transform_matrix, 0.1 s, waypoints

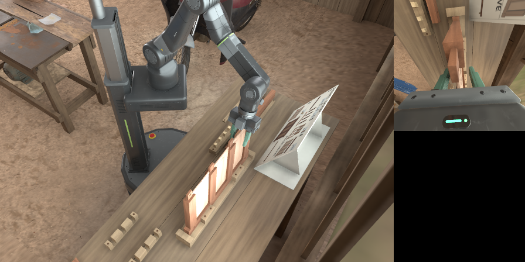R 369 -461 1030, -17 -22 -96, 79 -61 -1, 46. Base. Camera 193 -1266 2072, 1 63 -77, 100 -4 -1
matrix: 0.581 0.795 -0.174 0.369 0.765 -0.607 -0.217 -0.461 -0.278 -0.007 -0.961 1.030; gripper: 0.046
base: 0.000 0.000 0.000

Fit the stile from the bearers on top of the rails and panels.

matrix: 0.589 0.791 -0.164 0.366 0.763 -0.611 -0.208 -0.458 -0.265 -0.003 -0.964 1.084
